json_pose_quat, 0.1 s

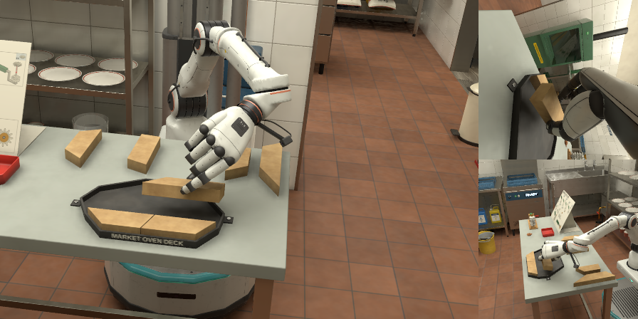R 807 70 83, 10 -68 -72, 97 -9 21, 31, tips 21 31 177, 22 101 178, 9 64 89, -14 61 80, -31 59 72. Base. Camera 1934 143 730, -89 2 -46, -1 100 7
{"arm": {"position": [0.807, 0.070, 0.083], "rotation": [0.315, 0.711, 0.597, -0.197], "gripper": 0.031, "thumb": [0.021, 0.031, 0.177], "index": [0.022, 0.101, 0.178], "middle": [0.009, 0.064, 0.089], "ring": [-0.014, 0.061, 0.080], "little": [-0.031, 0.059, 0.072]}, "base": [0.000, 0.000, 0.000]}

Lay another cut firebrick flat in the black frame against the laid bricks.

{"arm": {"position": [0.832, 0.067, 0.075], "rotation": [0.335, 0.718, 0.584, -0.179], "gripper": 0.016, "thumb": [0.021, 0.054, 0.172], "index": [0.024, 0.080, 0.173], "ring": [-0.014, 0.061, 0.079]}}
